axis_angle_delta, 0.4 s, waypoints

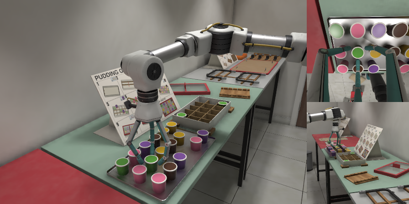R 543 200 47, 0 0 -100, -56 -83 0, 52, tips 0 -32 199, 28 16 199, -28 16 200. Base. Camera 204 710 482, 50 -79 -37, -85 -52 -4

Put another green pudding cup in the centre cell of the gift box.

position: 0.0 0.0 -0.2; rotation: 0.85 -0.52 0.03 0.1; gripper: 4.1; thumb: 0.0 0.6 0.1; index: -0.4 -0.3 0.0; middle: 0.5 -0.3 0.0
base: 0.0 0.0 0.0
